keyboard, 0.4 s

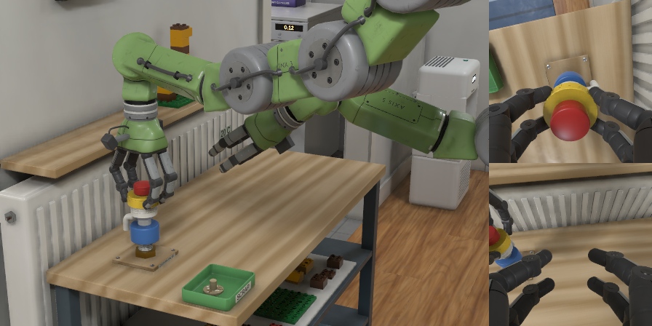R -28 478 1464, -67 62 42, 53 0 85, 39, tips 18 -28 147, 18 28 147, -18 27 147, -18 -27 147. L -182 530 1382, -1 100 0, -79 -1 62, 37, tips 19 26 145, 18 -27 145, -18 -28 145, -18 27 145. Base. Camera 654, 0 32 95, 100 0 0

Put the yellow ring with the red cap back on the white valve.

R> x1 L> k1 e45 x15
